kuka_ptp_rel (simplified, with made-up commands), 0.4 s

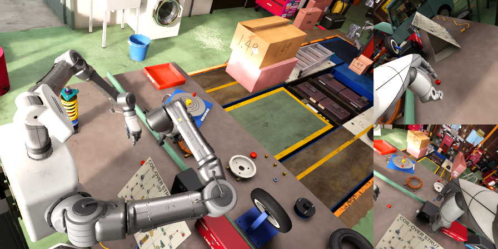R joints 87 44 -54 114 -115 97 -98, 538 -9 1276, 0 9 -100, 100 3 0, 30, tips 14 19 122, 16 82 123, 7 47 80, -11 43 71. L joints 68 68 -110 83 -26 41 73, 561 308 946, -2 0 -100, -2 100 0, 24, tips 14 -23 134, 16 -79 135, 7 -47 80, -11 -44 71. Torso joints 872. Base. Camera -42 -613 2171, 54 49 -68, 79 -58 21

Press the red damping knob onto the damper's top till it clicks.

R: PTP_REL {A1 0.07, A2 -0.08, A3 -0.02, A4 0.03, A5 -0.01, A6 0.08, A7 0.09}
R: GRIP(30.3)
L: PTP_REL {A1 -2.02, A2 -8.41, A3 -0.34, A4 -2.52, A5 3.07, A6 -13.75, A7 10.20}
